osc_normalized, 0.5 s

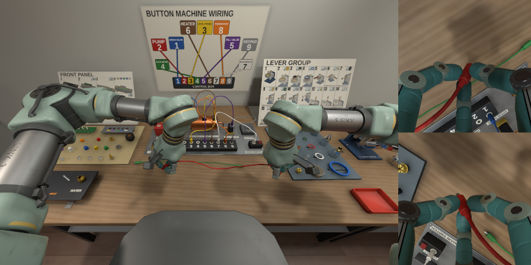R 380 -275 120, 1 -29 -96, 1 96 -29, 9, tips 0 -14 145, 11 5 145, -9 5 144. L 390 116 131, 2 29 -96, -1 96 29, 9, tips 0 15 144, 9 -6 145, -10 -7 144. Base. Head 0 42. Camera 109 -1 549, 74 0 -68, 0 -100 0

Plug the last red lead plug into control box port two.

[0.142, 0.502, 0.401, -0.003, -0.073, 0.003, 0.99, 0.000, 0.000, 0.000, 0.000, 0.000, 0.000, 0.000, 0.000, 0.000, 0.095, 0.224, 0.353, -0.003, -0.042, -0.002, 1.00, 0.000, 0.000, 0.000, 0.000, 0.000, 0.000, 0.000, 0.000, 0.000, 0.000, 0.000, 0.000, 0.000, 0.000]
